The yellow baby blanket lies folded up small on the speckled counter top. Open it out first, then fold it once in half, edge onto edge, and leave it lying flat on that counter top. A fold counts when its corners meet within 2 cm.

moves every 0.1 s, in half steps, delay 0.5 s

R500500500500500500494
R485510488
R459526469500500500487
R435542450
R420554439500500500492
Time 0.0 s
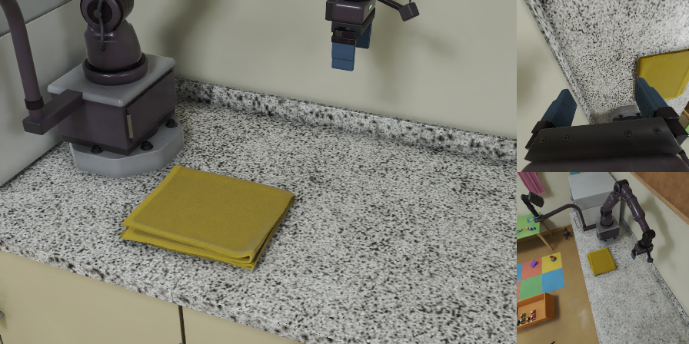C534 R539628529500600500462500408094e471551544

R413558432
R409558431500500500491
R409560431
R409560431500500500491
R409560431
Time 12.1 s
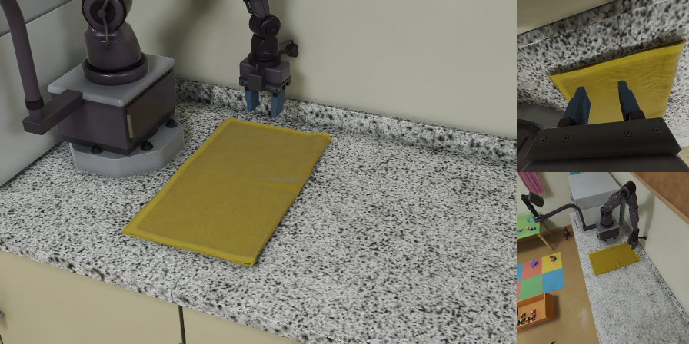C534 R499673564500600500588500452040e477555553

R467532522500532500500
R476540517502514500500
R487528509502504500500
hold
hold
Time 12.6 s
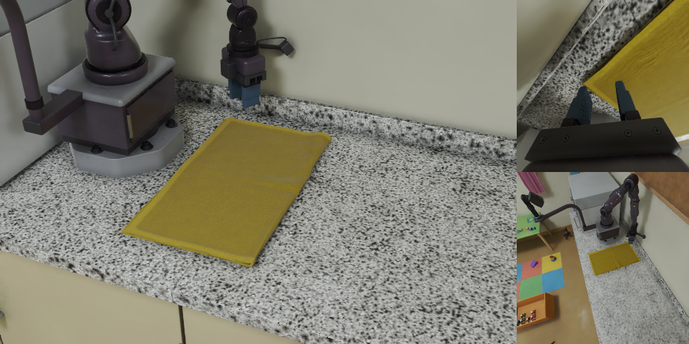C534 R488673572500600499553499415040e471551564

hold
R500504502500484500500
R498508502500468500500
R494512499500462500500
R492514497500464500500
R488520497500470500500
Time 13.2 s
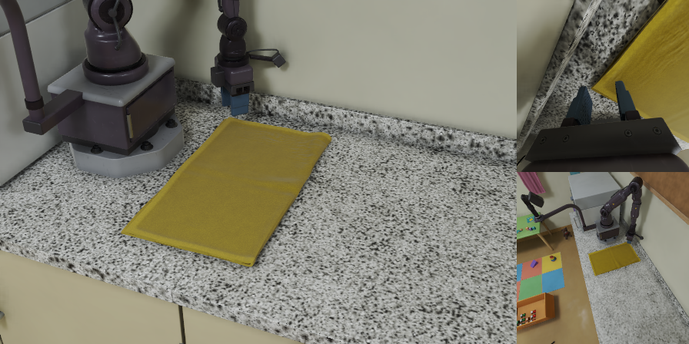C534 R483679575500600500543500410040e474556571

R486524496500476500500
R490522499
R496520500500496500500
hold
R500504500
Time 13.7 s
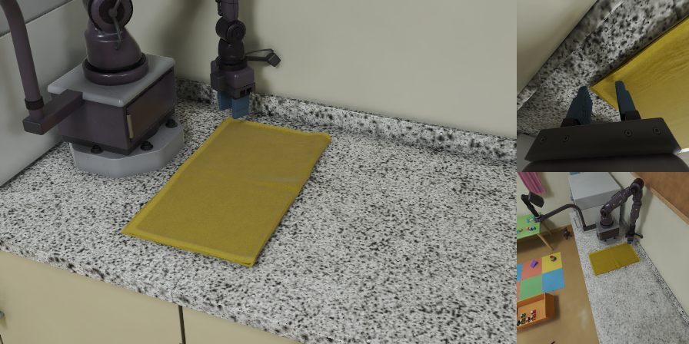C534 R482682575500600500565500424040e476558572

R500500500500500500474
hold
hold
hold
hold
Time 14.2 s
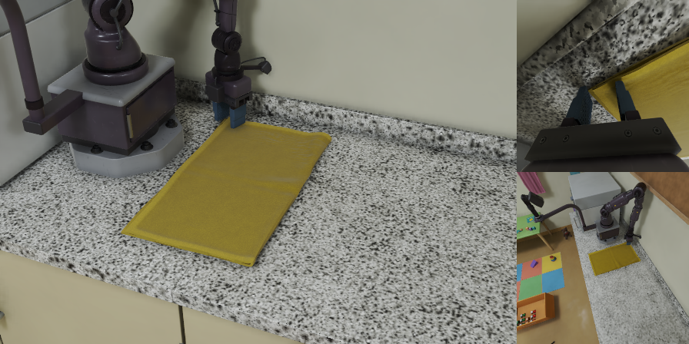C534 R480687574500600500573500432040e479563576

R500498500
R500494500500502500493
R500494500500500500493
R500496500
R500496500500500500500
R500494500
